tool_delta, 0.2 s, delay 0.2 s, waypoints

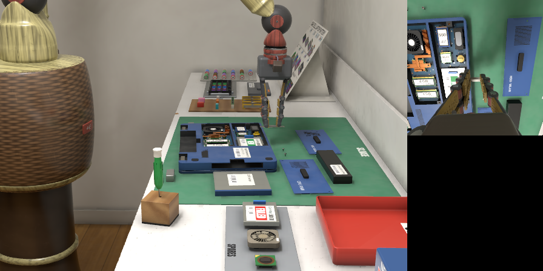R 191 433 1639, -2 100 0, 100 2 2, 22. Base. Camera 511, 0 28 96, 100 1 0

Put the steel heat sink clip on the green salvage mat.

R492538540497500501488 B500500500
